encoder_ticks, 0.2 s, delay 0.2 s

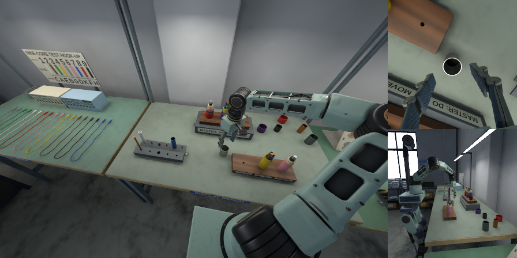R joints 53 64 85 119 -68 74 20, 442 46 985, 0 0 -100, -67 74 0, 73. Torso joints 418. Base. Head 10 48. Camera -2 149 1553, 66 12 -74, 17 -98 0
2648,2772,3019,3398,1270,2891,2272,73,418,0,0,2048,2162,2593

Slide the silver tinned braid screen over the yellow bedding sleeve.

2638,2788,2978,3409,1236,2858,2284,73,418,0,0,2048,2164,2592
